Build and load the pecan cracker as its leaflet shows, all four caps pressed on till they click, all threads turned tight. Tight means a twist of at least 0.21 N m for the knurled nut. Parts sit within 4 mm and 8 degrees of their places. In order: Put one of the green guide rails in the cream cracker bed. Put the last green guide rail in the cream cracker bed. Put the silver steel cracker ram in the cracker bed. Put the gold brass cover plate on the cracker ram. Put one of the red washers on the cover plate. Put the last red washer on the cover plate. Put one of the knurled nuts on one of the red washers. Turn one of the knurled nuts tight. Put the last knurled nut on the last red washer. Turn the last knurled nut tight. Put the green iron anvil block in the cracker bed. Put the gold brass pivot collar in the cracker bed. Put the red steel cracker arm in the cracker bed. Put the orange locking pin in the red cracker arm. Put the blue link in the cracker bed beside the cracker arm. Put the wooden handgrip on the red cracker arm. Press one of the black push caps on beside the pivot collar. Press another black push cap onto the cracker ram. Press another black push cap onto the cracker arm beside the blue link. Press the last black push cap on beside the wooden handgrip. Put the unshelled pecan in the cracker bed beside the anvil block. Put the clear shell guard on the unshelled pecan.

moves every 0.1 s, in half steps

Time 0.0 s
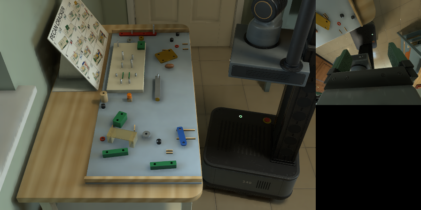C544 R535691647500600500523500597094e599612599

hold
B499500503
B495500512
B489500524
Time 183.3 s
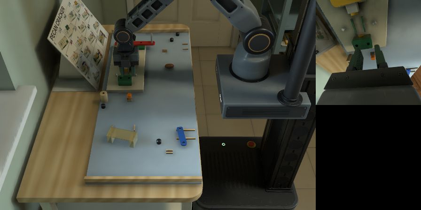C544 R466733534500600501600500500032e533632535

R508526406
R505528430
R503526453
R502516477
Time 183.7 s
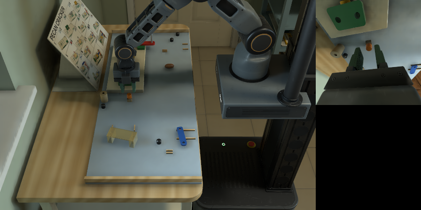C544 R467739518500600500600500500032e531635528

R501506493
hold
hold
hold
R500506500
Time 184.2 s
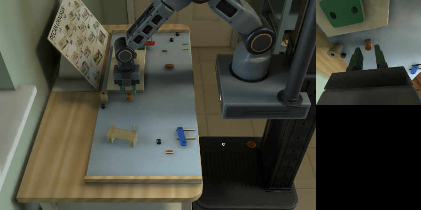C544 R467740517500600500600500500032e531635528

R500514500
R500518500
R500518500
R500514500
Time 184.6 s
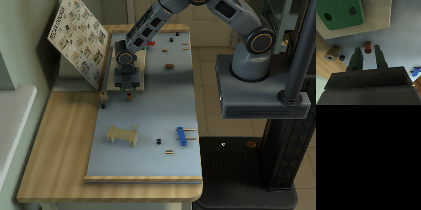C544 R467744517500600500600500500032e529637527

R499512501
R500512500
R501512501
R500508500
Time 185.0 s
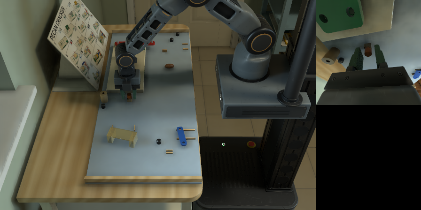C544 R467746517500600500600500500032e528638527

hold
R500500500
R500500500499500501468
hold
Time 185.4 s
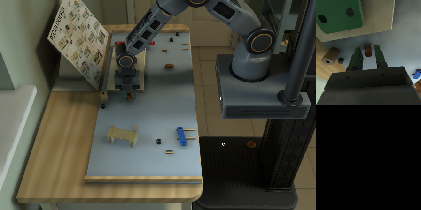C544 R467746517500600499600500500032e528638527

hold
hold
hold
hold
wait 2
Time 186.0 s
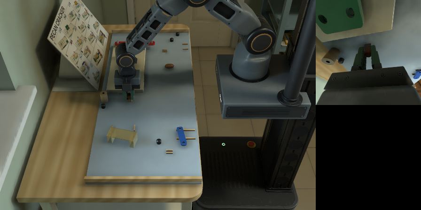C544 R467746517500600499600500500016e528638527

R500478500
R501454501
R504428507
R511420521
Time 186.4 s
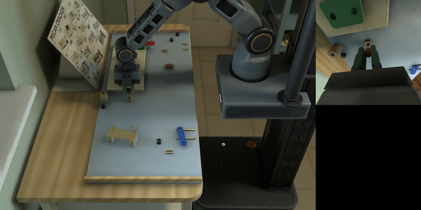C544 R468738518499600499600501500016e532634528

R524434550
R540458581
R543482600
R539498608
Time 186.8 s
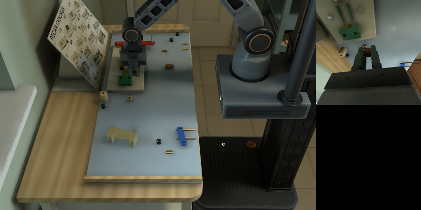C544 R475728532499600499600501500016e541626535

R534506611
R530506612
R521506615
R514506617501502499500
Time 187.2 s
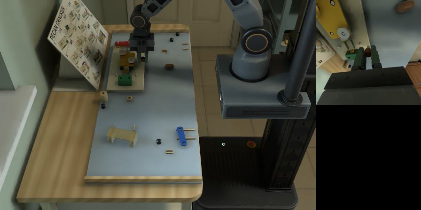C544 R481729556499600499600501500016e544624545

R504508616
R499508616
R490508616
R483506615
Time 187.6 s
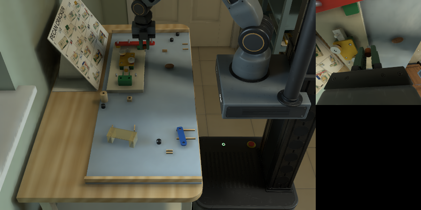C544 R481730580500600499600500499016e542628555

R478508608
R475512597
R479518576
R483522550
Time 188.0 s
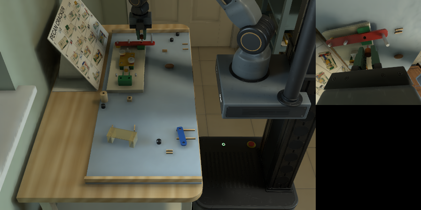C544 R477732600500600499600500499016e537635565

R492514526
R497506509
R499500501
hold
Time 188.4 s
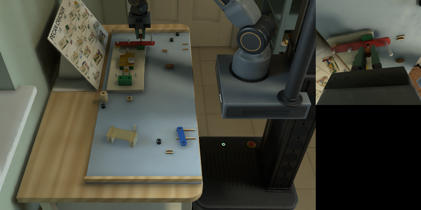C544 R476734603500600500600500499016e536638567

hold
hold
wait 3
R500504500
R500510500503500500500
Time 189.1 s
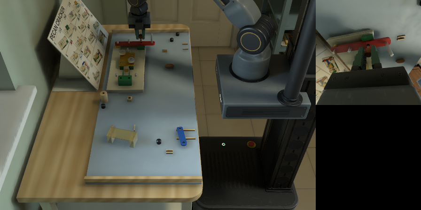C544 R476735603500600500600500499016e536638567

R499514499
R500516497
R500520500
R501524501
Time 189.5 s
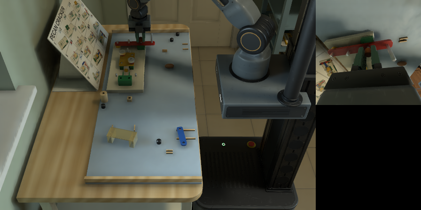C544 R476739603500600501600500499016e535639568

R500520500
R500514500
R499506501
hold
hold
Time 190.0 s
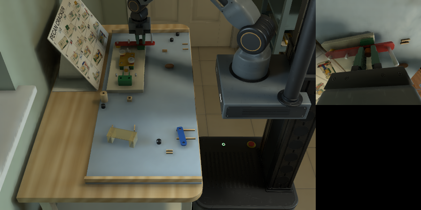C544 R476741603500600501600500499016e534641568

R500502500500500500510
hold
hold
hold
hold
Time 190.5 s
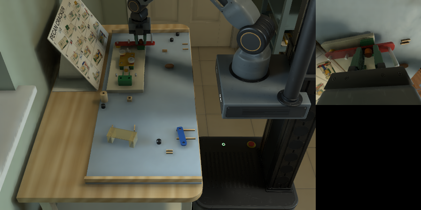C544 R476741603500600501600500499026e534641568

hold
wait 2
R500480500
R500456500500500500510
R501432496
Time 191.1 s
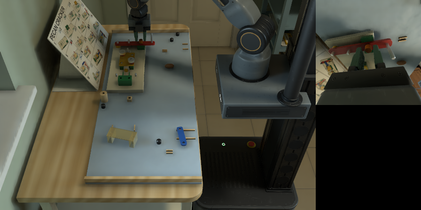C544 R476735603500600501600500499026e535639567

R505424486
R515438451500498500500
R525462417500496500500
R532488398500496500500
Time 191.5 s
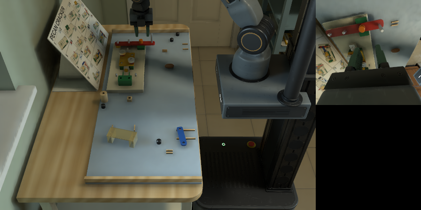C544 R479724591500600501600500500036e542629560

R532506396500496500500
R533516394499496499500
R533516394499496499500
R534514395
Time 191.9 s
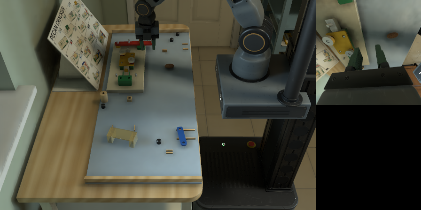C544 R486727569500600501600500503036e547623550

R533514397500496500500
R532516396
R533516394499496499500
R533514394497496500500
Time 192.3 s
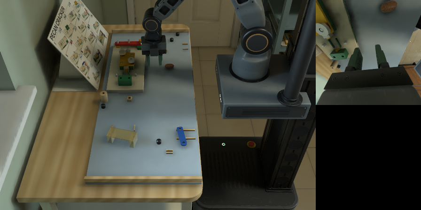C544 R493730547500600501600500506036e551620542

R534514395497496500500
R533514394499496499500
R532516396500496500500
R532516396500496500500
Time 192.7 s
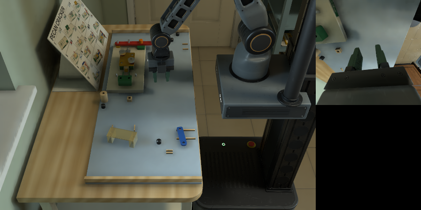C544 R500733525500600501600500509036e553619533

R533514394497496500500
R533514394497496500500
R533516394499496499500
R532516396499496499500
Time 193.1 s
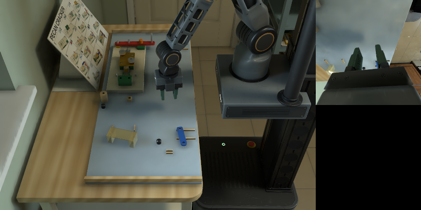C544 R507736503500600501599500512036e554619524

R531514393497496500500
R531514393497496500500
R530516394500496500500
R529518401500496500500
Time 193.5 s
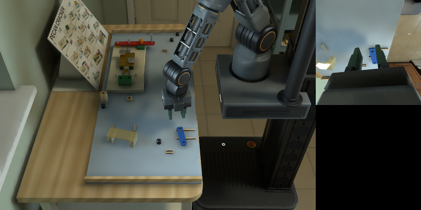C544 R513739481500600501599500515036e554622513

R526518410
R520522431497498500500
R514524453
R506516476
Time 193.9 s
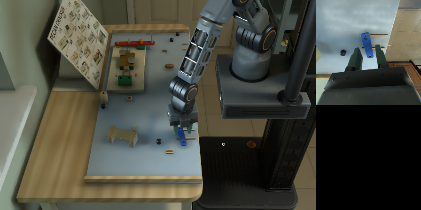C544 R517744468500600500599500516036e554626504

hold
hold
hold
hold
R500510500
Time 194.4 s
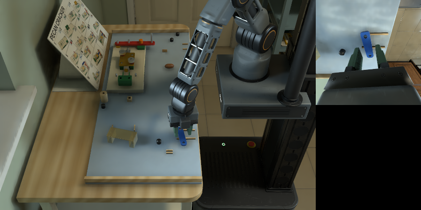C544 R517744467500600500599500516036e553627504

R497518500500498497500
R497520500
R499518501500500500500
R500514500
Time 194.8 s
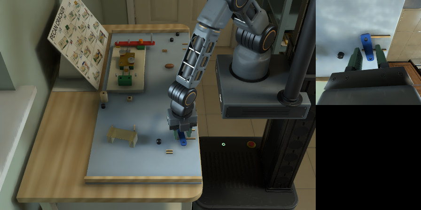C544 R517748467501600500599499516036e551629502

R500514500
R500508500
hold
hold
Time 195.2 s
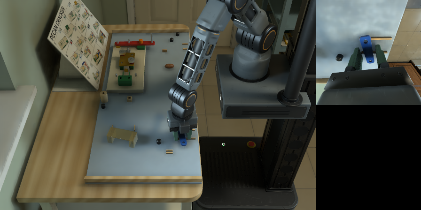C544 R517750467500600500599500516036e551630501

R500500500500500500464
hold
hold
hold
hold
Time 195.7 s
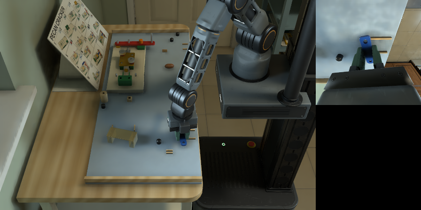C544 R517750467500600500599500516021e551630501

hold
hold
hold
R499478501
R496454507
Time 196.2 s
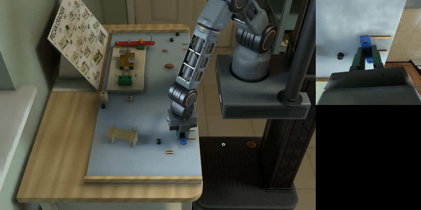C544 R517747467500600500599500516021e551629502

R484446535
R473452565500502500500
R462466588500504500500
R457478599501504499500
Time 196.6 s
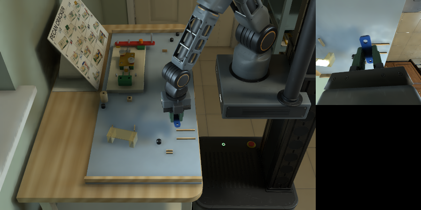C544 R511738482500600499599500515021e554623512

R454488602501504499500
R453490604501504501500
R454490605501504501500
R454490605501506501500
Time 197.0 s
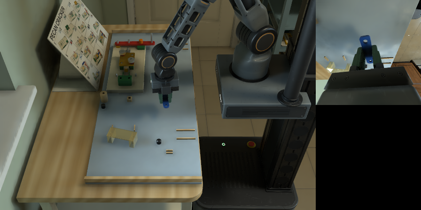C544 R501736503501600499599500512021e552621522

R453490604
R454488602501504501500
R456488603501504499500
R453490604501504499500
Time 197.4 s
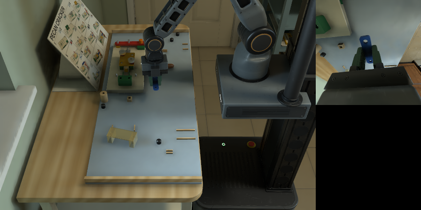C544 R492733525501600499600499508021e549621531

R453492604501504501500
R454490605501504501500
R454488605501504501500
R453490604500504500500
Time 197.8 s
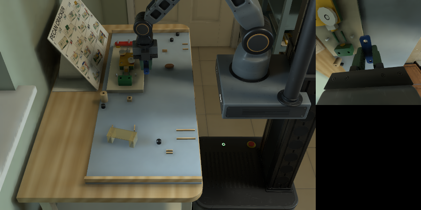C544 R483731547500600499600500505021e545623540

R453490604500504500500
R453490604503504500500
R451490605503504500500
R453492604501504501500
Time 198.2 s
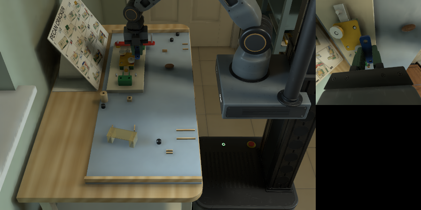C544 R473729569501600500600499503021e539628549

R454492605500504500500
R456494603500504500500
R458506595501504501500
R462522582501504501500
